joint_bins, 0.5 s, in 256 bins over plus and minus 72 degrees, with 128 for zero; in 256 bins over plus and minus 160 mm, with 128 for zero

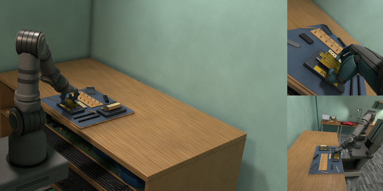R joints -92 -1 -50 136 -79 22 114, 390 228 42, 11 16 -98, 99 2 12, 17, tips 14 19 90, 14 59 92, 5 38 53. Torso joints 456. Base. Camera -618 -1243 843, 65 66 -38, 73 -67 10

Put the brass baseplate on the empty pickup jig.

129 131 128 129 123 125 135 54 128 124 129 127 133 130 128 128 128 128 128 128 128
